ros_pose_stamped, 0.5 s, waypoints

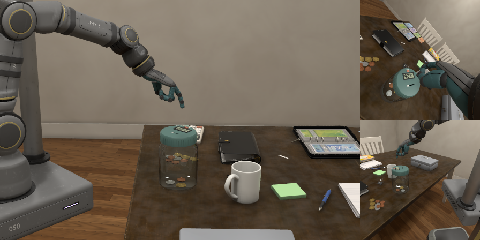R 161 441 234, 0 -1 -100, 69 73 0, 0, tips 27 65 79, 24 93 102, 5 34 54. Camera 1306 -638 752, -67 67 -33, 70 71 1
pose: {position: {x: 0.1608, y: 0.4408, z: 0.2340}, orientation: {x: 0.369, y: 0.929, z: -0.003, w: 0.001}}
gripper: {position: 0.0000}
thumb: {thumb_x: 0.0273, thumb_y: 0.0654, thumb_z: 0.0789}
index: {index_x: 0.0239, index_y: 0.0925, index_z: 0.1017}
middle: {middle_x: 0.0046, middle_y: 0.0337, middle_z: 0.0541}

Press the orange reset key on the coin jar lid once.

pose: {position: {x: 0.1736, y: 0.4556, z: 0.1956}, orientation: {x: 0.228, y: 0.974, z: 0.002, w: 0.000}}
thumb: {thumb_x: 0.0272, thumb_y: 0.0653, thumb_z: 0.0789}
index: {index_x: 0.0242, index_y: 0.0933, index_z: 0.1013}
middle: {middle_x: 0.0047, middle_y: 0.0338, middle_z: 0.0540}
